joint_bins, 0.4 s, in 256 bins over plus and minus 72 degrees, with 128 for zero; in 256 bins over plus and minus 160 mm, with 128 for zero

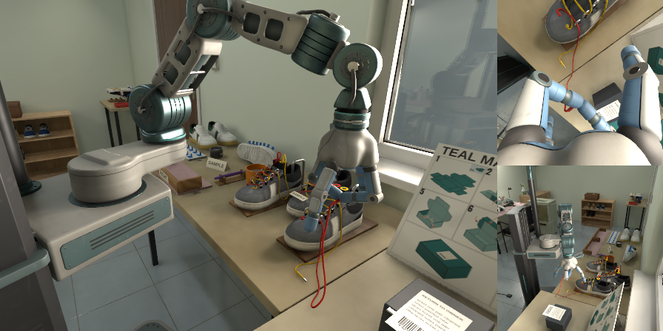R joints -1 84 35 82 0 63 19, 278 -446 185, 0 -1 -100, -21 -98 1, 0, tips 0 -7 127, 98 0 155, 0 7 127, -97 0 156. Torso joints 594. Base. Camera -229 -583 456, 77 54 -35, 58 -82 0

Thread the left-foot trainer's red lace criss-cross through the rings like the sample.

117 114 130 128 128 126 73 0 128 128 128 128 128 128 128 128 128 128 128 128 125 128 128 128
